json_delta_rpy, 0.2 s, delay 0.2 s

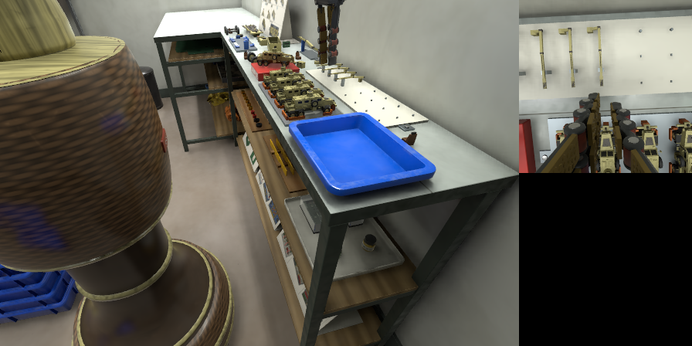R 635 142 872, 13 0 -99, -1 -100 0, 13. Base. Camera 303 -500 1052, 16 77 -62, 97 -23 -4

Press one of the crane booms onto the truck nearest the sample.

{"arm": {"position": {"x": 26.9, "y": 34.7, "z": -0.9}, "rotation": {"roll": 0.0, "pitch": -0.3, "yaw": 0.0}}}
